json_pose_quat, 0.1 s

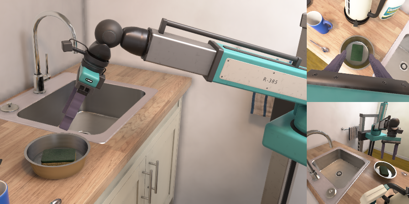R 697 -435 328, 37 -25 -89, -55 -83 0, 82. Camera 1121 375 787, -62 -67 -41, -74 67 5
{"arm": {"position": [0.697, -0.435, 0.328], "rotation": [0.066, 0.932, -0.281, 0.220], "gripper": 0.082}}

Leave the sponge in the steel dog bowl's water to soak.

{"done": true}
